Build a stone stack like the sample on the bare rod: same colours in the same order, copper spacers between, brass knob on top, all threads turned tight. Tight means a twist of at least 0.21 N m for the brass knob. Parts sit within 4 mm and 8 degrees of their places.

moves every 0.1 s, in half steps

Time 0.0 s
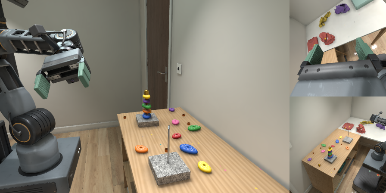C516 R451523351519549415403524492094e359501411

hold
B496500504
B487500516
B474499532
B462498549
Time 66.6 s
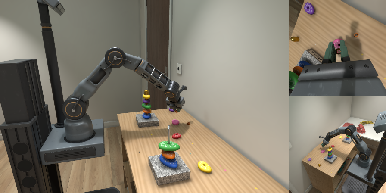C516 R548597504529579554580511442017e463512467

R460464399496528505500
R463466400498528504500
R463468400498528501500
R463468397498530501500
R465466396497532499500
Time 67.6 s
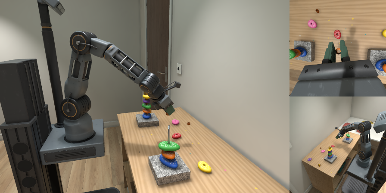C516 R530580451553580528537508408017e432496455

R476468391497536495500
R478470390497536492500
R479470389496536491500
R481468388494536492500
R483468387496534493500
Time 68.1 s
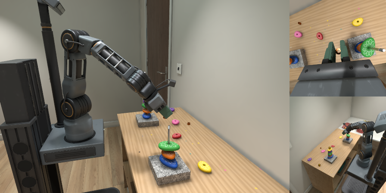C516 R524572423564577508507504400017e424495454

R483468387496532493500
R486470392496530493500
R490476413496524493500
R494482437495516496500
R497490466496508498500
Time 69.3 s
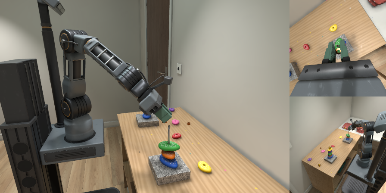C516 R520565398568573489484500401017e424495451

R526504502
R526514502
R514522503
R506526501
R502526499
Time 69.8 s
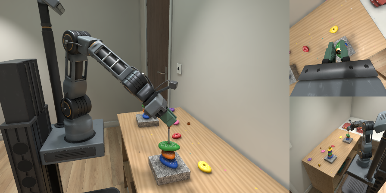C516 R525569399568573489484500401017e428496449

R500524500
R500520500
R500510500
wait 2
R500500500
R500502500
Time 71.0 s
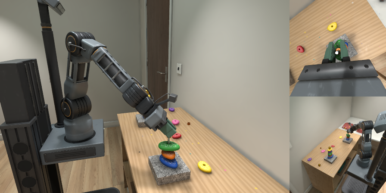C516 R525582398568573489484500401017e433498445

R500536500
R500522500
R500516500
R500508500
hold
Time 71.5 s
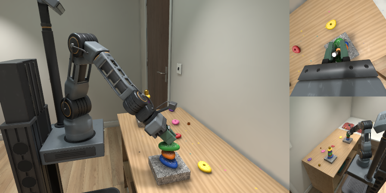C516 R525587399568572489484500401016e436499443

hold
R500506500500500500515
hold
hold
R500506500501500502500
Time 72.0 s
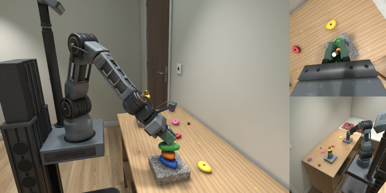C516 R524588399568572489484500401020e436499443

hold
hold
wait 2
R491494501
R472484504
R454468514
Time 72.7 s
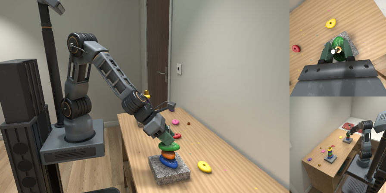C516 R522587399568573489484500401031e434498444

R443446526
R455436544499498498540
R485434568498494497540
R520446585498488494540
R546462594497484492540
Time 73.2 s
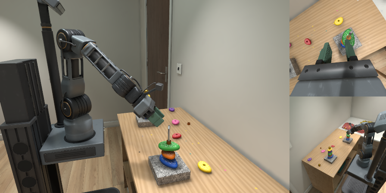C516 R516572412570571491488499401044e418494456

R557478594498484489534
R563488595497486488500
R562494593499490488500
R561500596501492490500
R558506598500492493500
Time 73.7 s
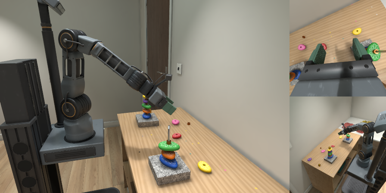C516 R529569434576564497498498400078e422494457

R553510599499494496500
R551512598499496498500
R547516601500496500500
R542520604500496500500
R537522603499498503500
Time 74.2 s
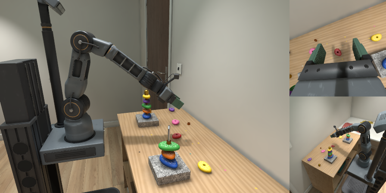C516 R543573462578562500502497400078e433496460

R532524603498498504500
R527526602497498507500
R523528604498500508500
R521530604498500508500
R517532602498500508500
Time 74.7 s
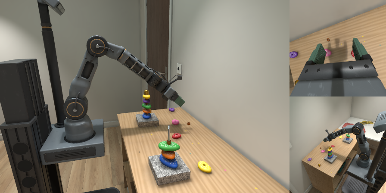C516 R551580489574567499503495400078e445501469

R513534604498502508500
R509536604498502511500
R506538604499502513500
R503538603501502512500
R501538603501502512500
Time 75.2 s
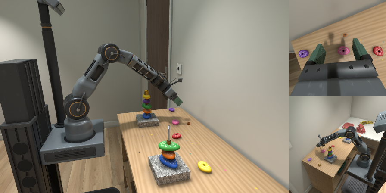C516 R553589514568573496501493400078e455510483

R496538603502502513500
R495540601503502515500
R493542603504502517500
R490542605505502516500
R489540603506500513500
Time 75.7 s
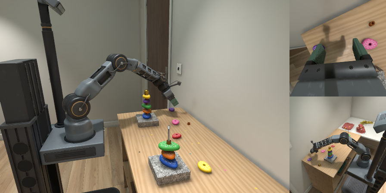C516 R552600541558581496500495400078e462524498

R488540601507496510500
R489536589504492507500
R490528569504492502500
R494516542504494499500
R498506518
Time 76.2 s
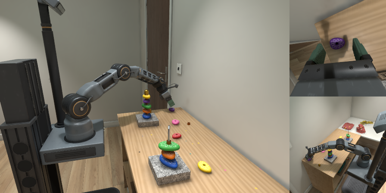C516 R549609564553585501504499400078e464538508

hold
hold
hold
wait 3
R507516500
R513530501
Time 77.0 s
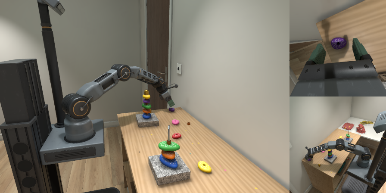C516 R549610564553585502505500400078e465539508

R517544501
R519542500
R516538499
R513526501
R507514500
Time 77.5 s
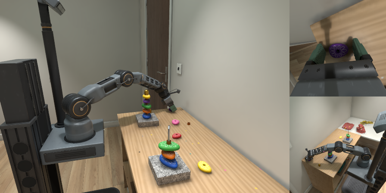C516 R553619564553585502505500400078e468548510

hold
hold
R498498501500500500460
R498500501500500500460
R500500500500500500460
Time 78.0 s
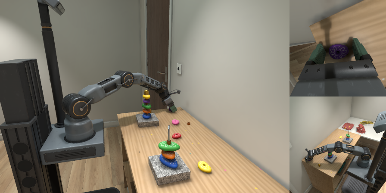C516 R554620564553585502505500400078e468548510

hold
R500500500500500500460
R500500500500500500460
R500500500500500500490
R500500500500500500490
R500500500500500500490
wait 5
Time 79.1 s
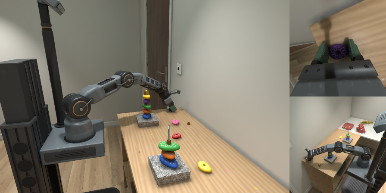C516 R554620564553585502505500400056e468548510

R498484487
R493466468498502501500
R486450439496504505500
R481450417494506509500
R478452402492506510500
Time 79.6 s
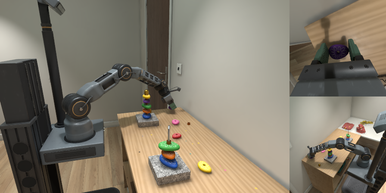C516 R551612553550586499503497400056e466535504

R475456394492506510500
R476460391493506512500
R477462393495506511500
R477462393497508509500
R475464394496508508500
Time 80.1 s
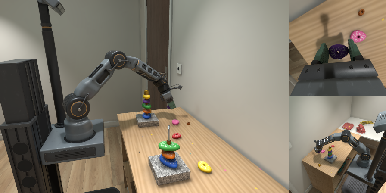C516 R545601526543590493498493400056e460517490

R476464391497508507500
R476466391499510506500
R478466390501510504500
R479468392501512504500
R477468393499512503500
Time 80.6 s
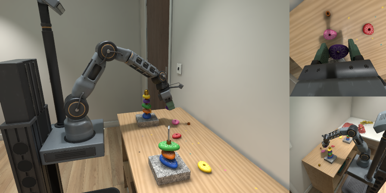C516 R539593498538592489490492401056e451505476

R476468391501514502500
R478466390502514499500
R479468392502516499500
R479468392501516497500
R479470392501518497500
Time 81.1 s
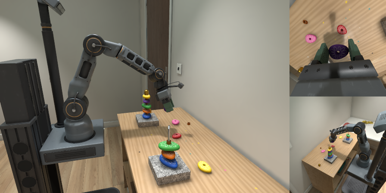C516 R533584470537592486477494403056e440499465

R479470392502518496500
R478470390501518494500
R479468392500518493500
R478468390498520494500
R479470392498520494500
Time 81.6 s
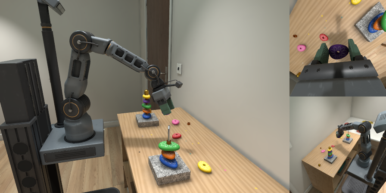C516 R527576442539590481461497408056e431496458

R479470392498520494500
R479470392497520492500
R478470390497522492500
R478470390497522492500
R479472396497522492500
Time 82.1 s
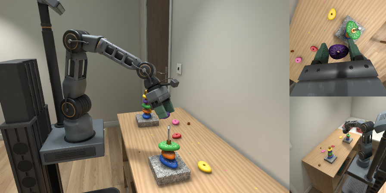C516 R521569414540587472445499417056e426495455

R484476415496518493500
R488484438497514495500
R495490467
R499496488
hold
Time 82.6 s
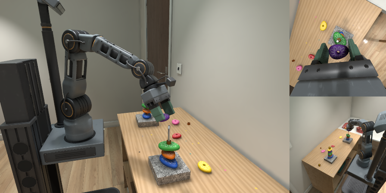C516 R519565400541585467437500423056e426495453

hold
hold
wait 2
R514500488
R525502476
R527510475
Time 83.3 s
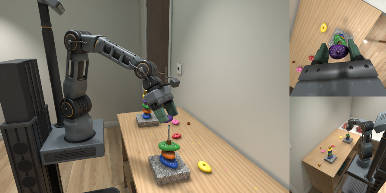C516 R522566397540585467437500423056e429496451

R518518483
R510524493
R505530497
R500546500498502501500
R498560501
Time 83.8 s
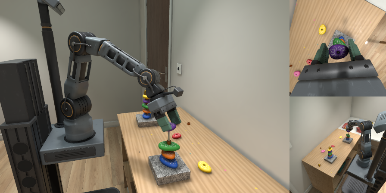C516 R524574396540585466436499423056e434497449

R497562499500500500500
R500550500
R500534500
R500524500
R500512500
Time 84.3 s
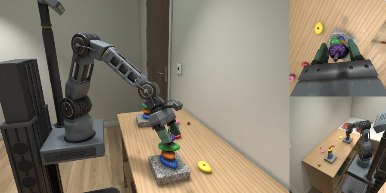C516 R524585396541585466436500423056e438499446

hold
hold
R500502500501500502515
hold
hold
hold
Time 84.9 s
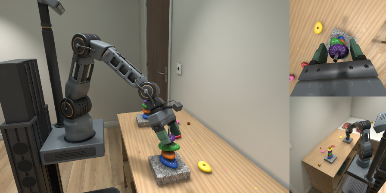C516 R524585396540585467436500423068e439499446

hold
hold
R493496507
R482492524
R475490553
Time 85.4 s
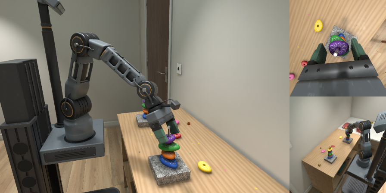C516 R522585398540585467436500423071e437498447

R475492581
R483500602500498500465
R498510609501494502500
R511518610503490505500
R521520611506488508500
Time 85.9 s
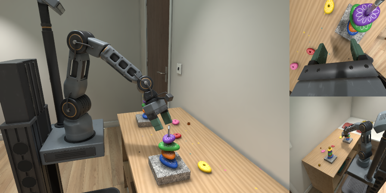C516 R520586426540586469440499420062e430496455

R525524610506490513500
R531526609506492513500
R536528606506494513500
R541528602505496511500
R545530600504498509500
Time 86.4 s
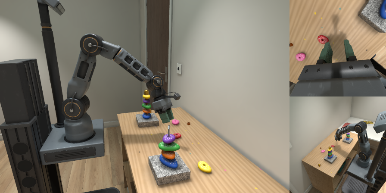C516 R529593453532591474445496417036e441499461

R546530599503500508500
R550530597504502507500
R555530593503504505500
R558528591502504503500
R561528589503506501500
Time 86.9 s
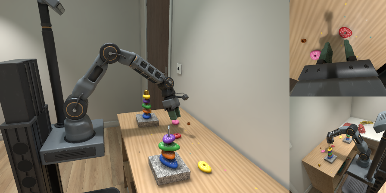C516 R541600475527593475443494418036e457508471

R565528587503508498500
R568530585504508495500
R570530583504504495500
R572528580504502495500
R564524568502500496500
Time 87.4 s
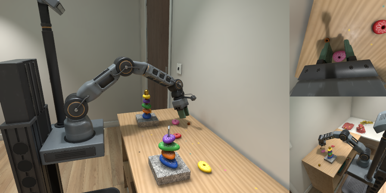C516 R561608499528593476439498421036e472526482

R551518552
R534510530
hold
hold
hold
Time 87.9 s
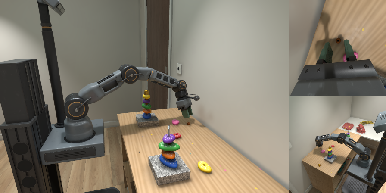C516 R567610505529593476439499421036e477537486

R500500500
hold
R500500500
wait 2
R505514497
R512530492
R514542488
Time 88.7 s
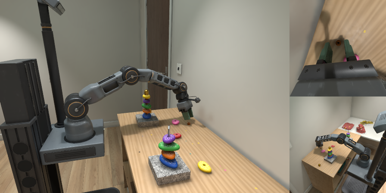C516 R568614504529593476439499421036e479539486

R514542488
R513536491
R510528493
R505514497
hold
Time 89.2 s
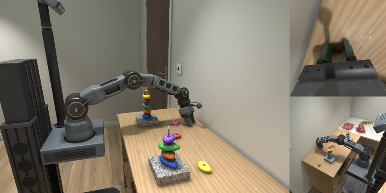C516 R570621502529593476439499421036e481545486

hold
R500498500500500500464
hold
hold
hold
hold
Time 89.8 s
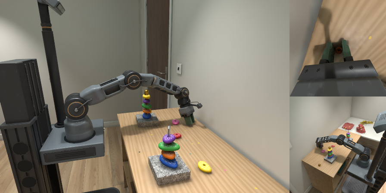C516 R570621502529593476439499421021e481545486

hold
hold
hold
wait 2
R495482489
R488464474
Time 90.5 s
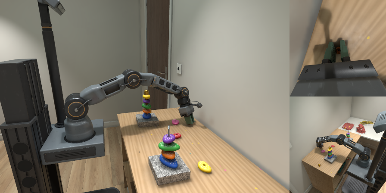C516 R570619501529593476439499421017e481543485

R477444451498506501500
R466440431499510506500
R459440417497512507500
R457444409498514508500
R455450407497516507500
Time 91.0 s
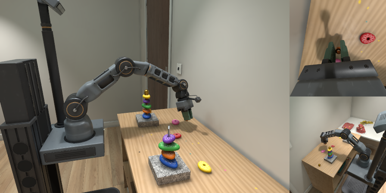C516 R560604481523594473432495427017e474526476

R455450407497516507500
R454452406499516506500
R454454406499516506500
R454454406499518503500
R455454407499520503500
